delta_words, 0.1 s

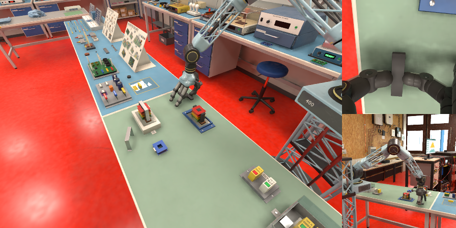R 88 642 851, -2 100 -1, -85 -3 -53, 14, tips 0 -22 157, 30 106 171, 0 15 159, -30 107 169. Base. Camera 653, -2 68 73, 100 3 0

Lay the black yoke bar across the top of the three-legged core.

R right 2 up 28 near 10 tipaway 2 tipleft 2 close 13t500508496i500503498m500487493r500492505 B500500500
